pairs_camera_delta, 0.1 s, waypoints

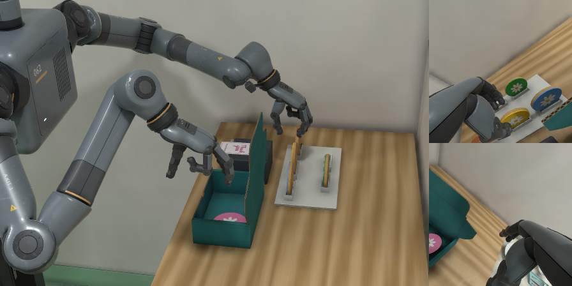R -31 64 1329, 4 87 50, 99 4 -16, 96, tips 17 -13 122, 29 106 123, 6 107 125, -13 40 67. L 203 -34 1754, 2 88 48, -99 -6 15, 36, tips 17 -21 123, 26 -73 124, 6 -73 124, -13 -40 66. Base. Camera 1781, -4 -87 -50

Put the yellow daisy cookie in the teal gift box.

R: position x=-1 y=+0 z=+0 thumb thumb_x=+0 thumb_y=+0 thumb_z=+0 ring ring_x=+0 ring_y=+0 ring_z=+1 | L: position x=+15 y=+14 z=+6 rotation rx=+1.1 ry=+3.4 rz=+0.1 grip=+1 thumb thumb_x=+0 thumb_y=+1 thumb_z=+0 index index_x=+1 index_y=+0 index_z=+0 ring ring_x=+0 ring_y=+0 ring_z=-1 | base forward=+0 left=+0 turn_left=+0.0
